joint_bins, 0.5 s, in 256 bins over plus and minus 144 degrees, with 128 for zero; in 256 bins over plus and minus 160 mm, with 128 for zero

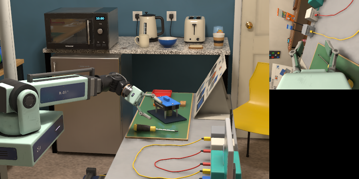R joints -55 84 23 11 -66 -76 -31, 521 329 149, 84 -34 -42, -53 -34 -78, 68. Torso joints 606. Base. Camera 763 -1479 779, -17 94 -28, 98 17 -2

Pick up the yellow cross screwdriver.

119 117 129 129 110 131 109 146 128 128 128 128
